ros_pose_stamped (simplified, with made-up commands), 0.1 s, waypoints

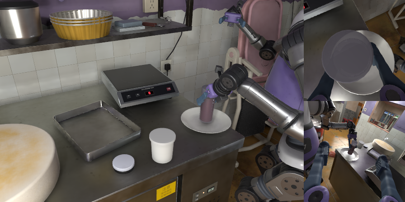R 423 -64 350, -38 92 -7, 92 38 11, 100. L 307 384 119, 56 -37 -74, -55 -84 0, 54. Camera -67 1216 581, 55 -69 -47, -78 -62 0
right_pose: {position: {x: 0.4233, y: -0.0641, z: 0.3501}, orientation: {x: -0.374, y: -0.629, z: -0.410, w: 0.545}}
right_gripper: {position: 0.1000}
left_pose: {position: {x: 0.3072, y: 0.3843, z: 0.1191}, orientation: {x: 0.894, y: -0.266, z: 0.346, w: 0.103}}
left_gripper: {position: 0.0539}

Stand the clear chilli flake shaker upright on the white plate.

right_pose: {position: {x: 0.4232, y: -0.0642, z: 0.3501}, orientation: {x: -0.374, y: -0.629, z: -0.410, w: 0.545}}
left_pose: {position: {x: 0.3072, y: 0.3843, z: 0.1091}, orientation: {x: 0.894, y: -0.266, z: 0.346, w: 0.103}}
left_gripper: {position: 0.0471}
